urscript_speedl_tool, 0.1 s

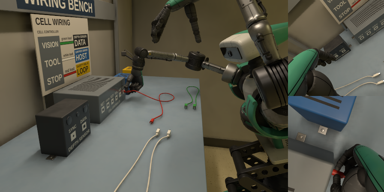R -94 325 1079, -48 70 -54, 25 69 67, 0, tips 15 36 105, 18 57 109, 7 45 63, -10 43 55, -22 41 51. L 94 29 632, 0 100 0, 98 0 -21, 96, tips 15 12 123, 21 -106 124, 4 -106 125, -13 -107 122, -28 -104 102. Base. Camera 370, 0 30 95, 100 0 0

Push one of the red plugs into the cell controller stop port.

speedl(in_tool([0.021, -0.007, 0.011, 0.00, 0.00, 0.00]), a=5) # right
rq_move(255) # right
set_thumb([0.000, 0.000, 0.000]) # right
set_index([0.000, 0.000, 0.000]) # right
set_middle([0.000, 0.000, 0.000]) # right
set_ring([0.000, 0.000, 0.000]) # right
set_little([0.000, 0.000, 0.000]) # right
speedl(in_tool([0.000, 0.000, 0.000, 0.00, 0.00, 0.00]), a=5) # left
rq_move(0) # left
set_thumb([0.000, 0.000, 0.000]) # left
set_index([0.000, 0.000, 0.000]) # left
set_middle([0.000, 0.000, 0.000]) # left
set_ring([0.000, 0.000, 0.000]) # left
set_little([0.000, 0.000, 0.000]) # left
set_base([0.000, 0.000, 0.00])
